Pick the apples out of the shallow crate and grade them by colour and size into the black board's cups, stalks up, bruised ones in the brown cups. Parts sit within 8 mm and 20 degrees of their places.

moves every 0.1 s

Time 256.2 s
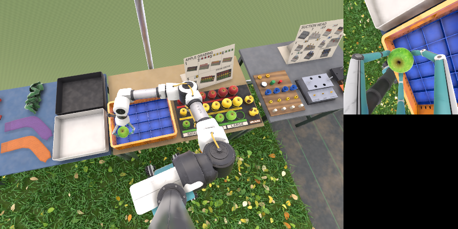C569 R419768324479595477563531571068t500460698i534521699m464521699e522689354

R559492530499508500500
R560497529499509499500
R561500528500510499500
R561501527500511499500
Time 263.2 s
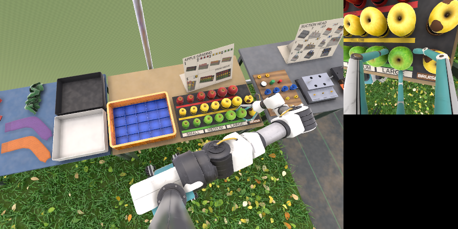C569 R631796369471595510590531469083t500452700i542524700m458524699e623660306

R485452503498500496500
R472448507497500493500
R464449511496500490500
R459452514495500488500
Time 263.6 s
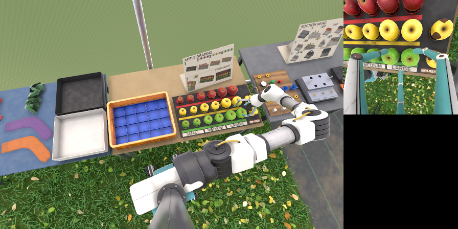C569 R622779372480598507592521468083t500452700i542524700m458524699e627651298

R458454514495500488500e500494500
R457455515495500488500e499500503
R459456515495500488500
R462461514496500489500
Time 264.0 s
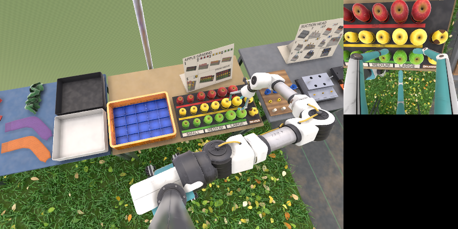C569 R608764377494600502594506468083t500452700i542524700m458524699e627648297

R467467511497501492500
R475475508
R482482505499500498500
R490490502
